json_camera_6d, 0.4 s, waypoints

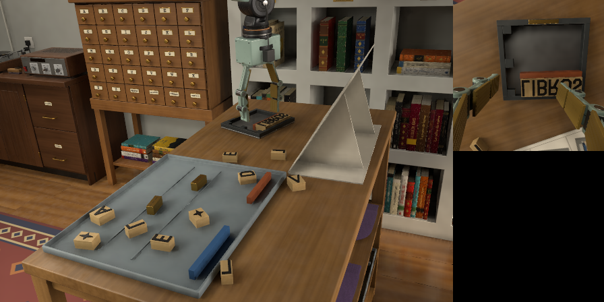R 111 -133 1416, 7 91 41, 80 -30 52, 114. Camera 533, -6 -91 -41
{"arm": {"position": [0.111, -0.133, 1.416], "rotation": [-0.591, -0.294, 0.751, 0.804, -0.295, 0.517], "gripper": 0.114}}

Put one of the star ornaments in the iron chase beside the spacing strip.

{"arm": {"position": [0.071, -0.096, 1.304], "rotation": [-0.259, -0.380, 0.888, 0.964, -0.161, 0.213], "gripper": 0.061}}
